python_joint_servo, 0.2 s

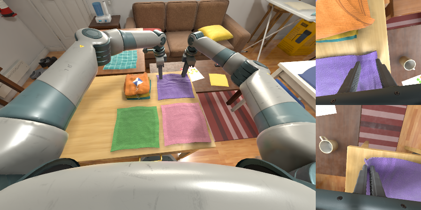R joints 73 23 -72 60 75 -90 -60, 761 -197 776, -1 7 -100, -100 -9 0, 8. L joints 90 3 -108 54 103 -72 -36, 741 -19 791, 1 -7 -100, 100 8 0, 44. Torso joints 629. Base. Head 0 57. Camera 126 -1 1340, 54 0 -84, 0 -100 0
right.servo_j([1.282, 0.405, -1.262, 1.054, 1.303, -1.564, -1.054])
right.gripper.move(0.008)
left.servo_j([1.565, 0.046, -1.882, 0.940, 1.791, -1.259, -0.634])
left.gripper.move(0.044)
torso.move(0.629)
base.move(0.000, 0.000, 0.000)
head.move(0.001, 1.001)

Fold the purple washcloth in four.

right.servo_j([1.281, 0.405, -1.266, 1.051, 1.306, -1.563, -1.054])
right.gripper.move(0.007)
left.servo_j([1.580, 0.048, -1.909, 0.954, 1.816, -1.245, -0.628])
left.gripper.move(0.046)
torso.move(0.627)
head.move(0.001, 0.998)
